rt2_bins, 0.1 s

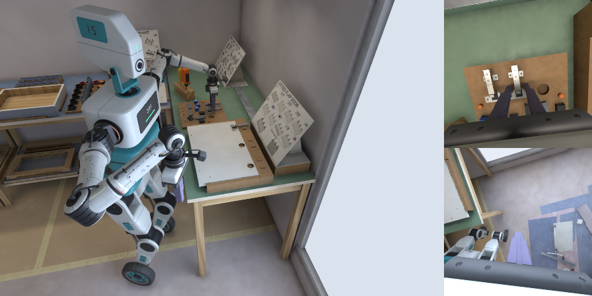R 379 -340 279, 0 0 -100, 0 -100 0, 0. L 271 653 31, 0 0 -100, 40 -92 0, 37. Base. Camera 636 -933 1028, -14 76 -64, 98 19 1

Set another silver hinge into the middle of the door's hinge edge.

0 128 128 128 128 128 128 255 127 128 125 128 128 128 181 128 128 128
